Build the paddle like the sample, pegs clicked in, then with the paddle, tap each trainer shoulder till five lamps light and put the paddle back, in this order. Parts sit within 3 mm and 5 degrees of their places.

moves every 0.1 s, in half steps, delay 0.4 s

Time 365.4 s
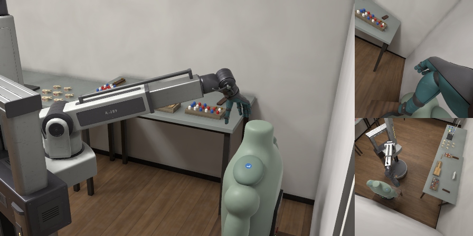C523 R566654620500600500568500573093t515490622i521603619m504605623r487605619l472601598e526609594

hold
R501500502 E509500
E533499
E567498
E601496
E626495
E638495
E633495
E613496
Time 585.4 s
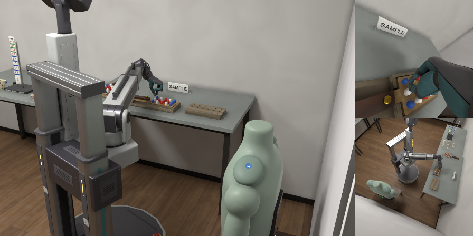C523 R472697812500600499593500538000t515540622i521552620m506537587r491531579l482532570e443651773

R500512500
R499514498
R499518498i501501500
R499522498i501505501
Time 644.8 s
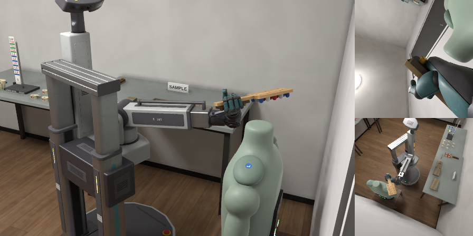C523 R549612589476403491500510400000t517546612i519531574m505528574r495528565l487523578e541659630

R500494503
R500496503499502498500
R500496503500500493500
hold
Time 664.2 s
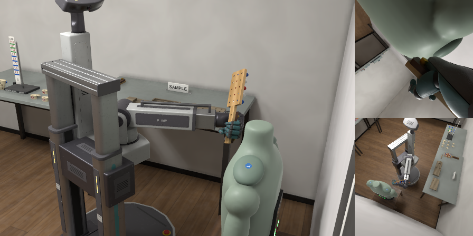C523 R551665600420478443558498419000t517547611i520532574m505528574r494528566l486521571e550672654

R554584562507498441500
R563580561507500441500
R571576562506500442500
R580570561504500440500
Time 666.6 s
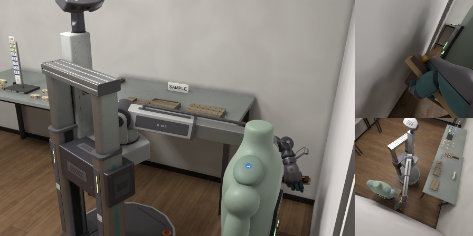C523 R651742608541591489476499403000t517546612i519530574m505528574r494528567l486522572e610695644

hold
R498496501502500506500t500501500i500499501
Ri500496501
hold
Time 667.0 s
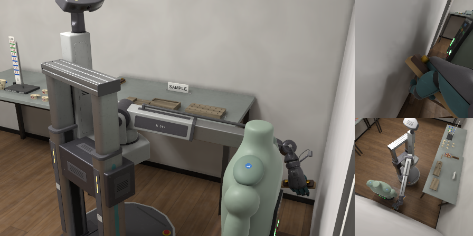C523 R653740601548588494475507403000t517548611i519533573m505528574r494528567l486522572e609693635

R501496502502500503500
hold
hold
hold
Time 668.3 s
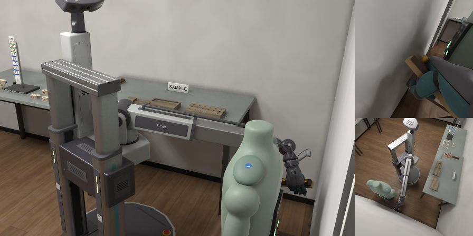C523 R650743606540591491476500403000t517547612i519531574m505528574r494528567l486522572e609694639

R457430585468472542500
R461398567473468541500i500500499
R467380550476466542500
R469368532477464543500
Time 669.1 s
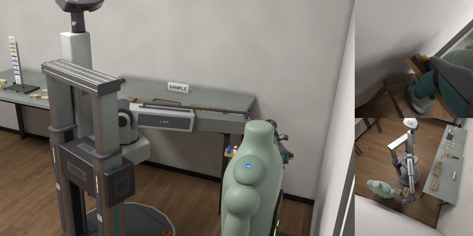C523 R631723636501589454521455413000t517547612i519532573m505528574r494528567l486522572e598690679

R452376468472476547500
R448384458469480546500
R445390453468482548500
R443400447466488549500
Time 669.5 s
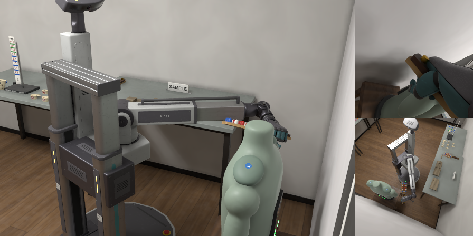C523 R623694635489578438554453431000t517547612i519532574m505528574r494528567l486522572e587670681

R442408446464494550500
R439416442464500550500
R439424445466504549500i501499499l504500495
R439430445466508549500i502498499
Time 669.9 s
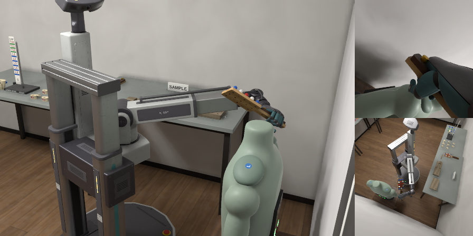C523 R612670625478557421577461450000t517547612i519532574m505528574r494527567l486521572e576654676

R439434445467510550500l503500495
R439440448469514549500i501498499l503500495
R440444450470516548500i499498499l503500494
R440446454470520548500i498498499l503501495
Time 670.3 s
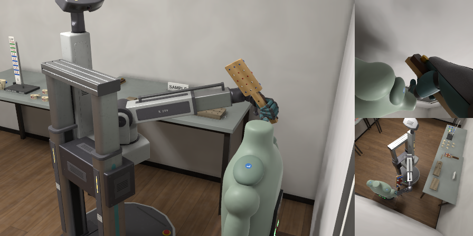C523 R597650611462521410588480458000t518547612i520532574m505528574r494527566l486521570e566646667

R441450458472522547500
R445452463474524546500
R446454465476526546500
R446456469478528545500
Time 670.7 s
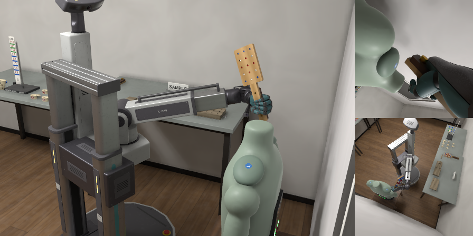C523 R585639601452490413588497452000t518547612i520531574m505528574r494527566l486521567e562645661

R447460474478530542500
R449462477478532542500
R453464479481534543500
R457466484483534542500
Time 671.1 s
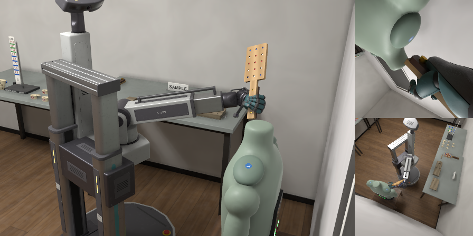C523 R573628593447457427576514436000t517546612i519531574m505528574r494527566l486521565e557647652

R458468486483536539500
R459470490482536537500
R461470493482538537500
R465472495484540536500
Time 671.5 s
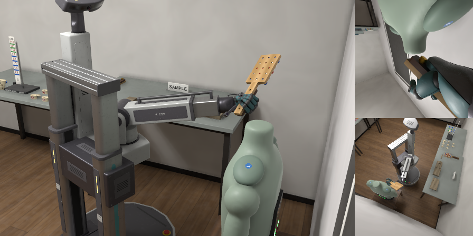C523 R563619589451430449553523418000t517546612i519531574m505528574r494527565l486521565e552649644

R468476496485540535500
R470480499487542534500
R472480502486542532500
R477484502487538526500
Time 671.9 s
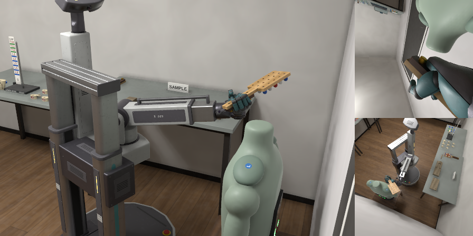C523 R555612587463411472522521405000t517546612i519531573m505528574r494527565l486521565e547653636

R482488503489534523500
R488490504492526516500
R491492504494518509500
R495494503498508504500
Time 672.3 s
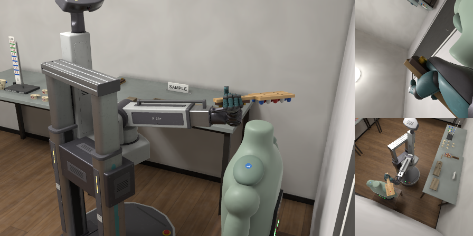C523 R550608587483402490489512401000t517546612i519530573m505528574r494527565l486521565e543656629

hold
R501496504499500496500
R501498504500500493500
R501498502500500493500
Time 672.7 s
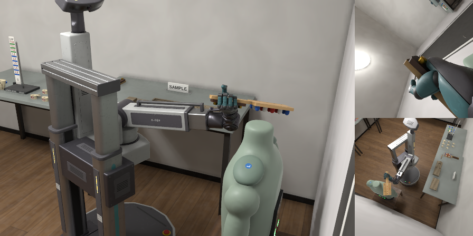C523 R548607588495400498471503404000t517546612i519530573m505528574r494527565l486521565e539658624

hold
R500496503499500496500
R501496504499500496500
hold
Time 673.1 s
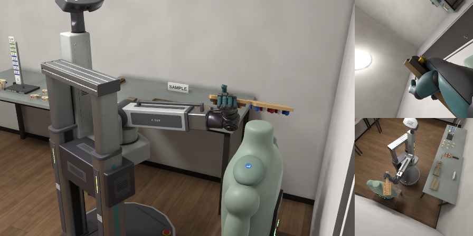C523 R548607588493400498471504404000t517546612i519530573m505528574r494527565l486521565e540658624

hold
R500496503499500496500
hold
R497498502495502493500
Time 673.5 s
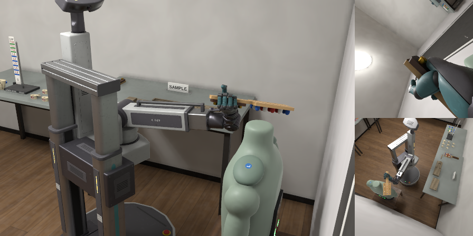C523 R548607588492400499471503404000t517546612i519530573m505528574r494527565l486521565e540658623

R495500503493506490500
R495500503490506490500
R498514501490506497500
R510592486491512539500
R520648476493516566500
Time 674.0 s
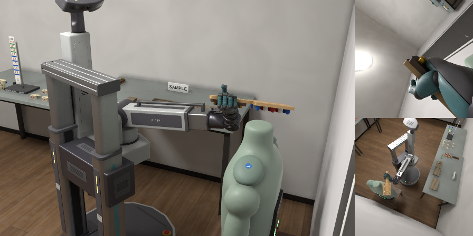C523 R547607588491400500470502405000t517546612i519530573m505528574r494527565l486521565e541658623

R505540494500504517500i500501500
R486388522503490446500i500502500
R486374522504490443500i500503500l503500495
R493456505501498480500
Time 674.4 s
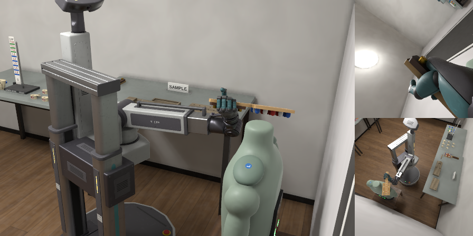C523 R548614587499400507465494406000t517546612i519530573m505528574r494527566l486521565e539667619

R512584482496508540500
R520648473494514571500i501499499
R504540495498504518500
R485388520505492448500i500496499
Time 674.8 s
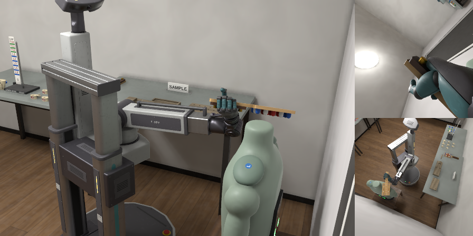C523 R547608588488401506467498406000t517547612i519533574m505528574r494528566l486521565e543660620

R487374524505490445500i499495499l503500495
R493456507502496482500i498495497
R510584483496508540500i497496497
R520648473494514571500t500505498i497498496
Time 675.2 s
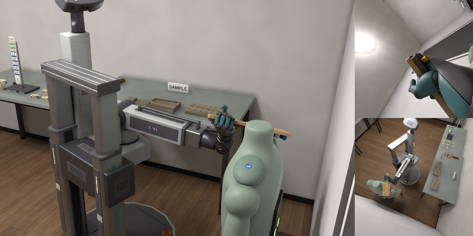C523 R549623585511401508464488407000t518547611i520533574m505528574r494528568l486522568e535675616

R505540494498504518500t501506498i499501496l502500499
R486388522505492448500i502503500
R487374526505490445500i503504501l503499495
R490442514503496473500i503504501l502500498
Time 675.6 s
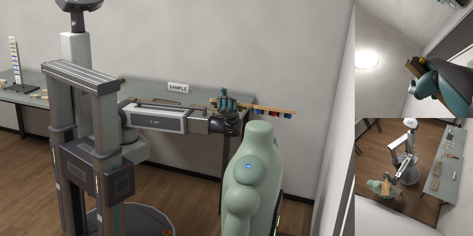C523 R548614586498400507465494406000t517545612i518529574m505528574r494528566l486522565e540666617

Rt500503499
R500498503t499501500i500499499
Ri498496498
hold
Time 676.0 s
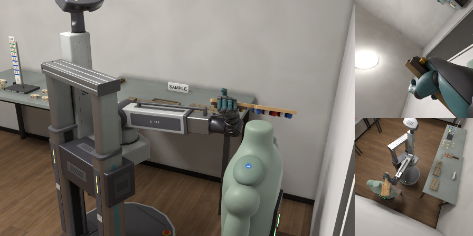C523 R547608587488401506467499406000t518547611i520533574m505528574r494528566l486521565e543659619

hold
hold
R495492496501494492500
R488486486504486485500
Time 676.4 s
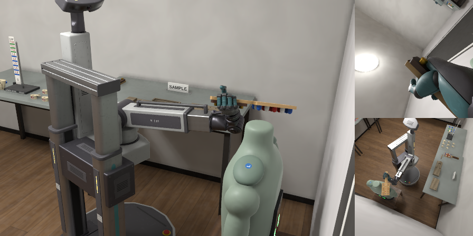C523 R546607587487401505467500406000t518548612i520533575m505528574r494528566l486521564e543659619

R482480478507476478500
R481480474509468474500
R482492478510464469500
R486504483511462463500
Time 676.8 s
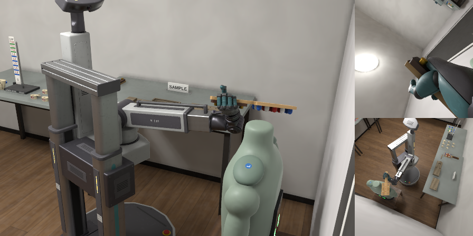C523 R546606586485401504469501405000t517546612i520532575m505528574r494528566l486521564e543657619

R491520491510462459500
R494532499509462454500
R499548508508464453500
R504558517508466453500
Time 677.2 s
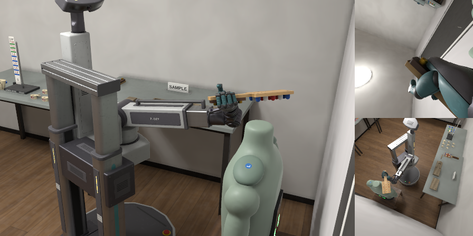C523 R542604581470405495489509401000t517546612i519532575m505528574r494528566l486521564e541652620

R511568522510470451500
R514576530509472450500
R517584534509474447500
R519590541509476447500
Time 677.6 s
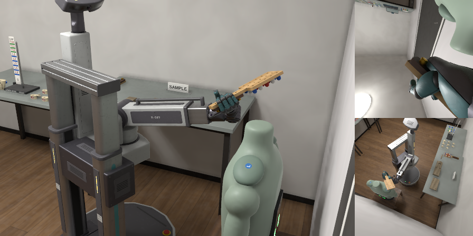C523 R540612579448417479519513403000t517546612i519532575m505528574r494528566l486521564e541652626

R521596547508480445500
R523600553508482445500
R525602556509484444500
R527604562508486443500
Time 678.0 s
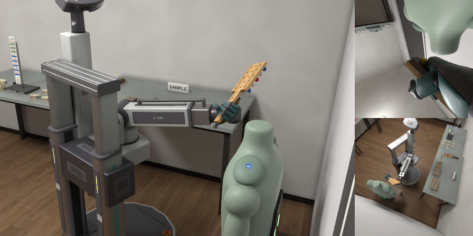C523 R542629584430439462543507410000t517546612i519532574m505528574r494528566l486521564e543657635

R527606566507488441500
R531606571506492442500
R532604573506494442500
R538602574504496443500
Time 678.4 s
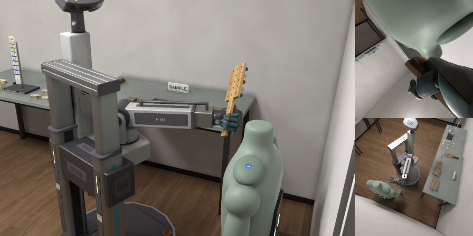C523 R546651593420469449555493417000t517546612i519532574m505528574r494528566l486521564e547666647

R543598575504496443500
R551594572504498443500
R560586568504498443500
R570580563504498443500
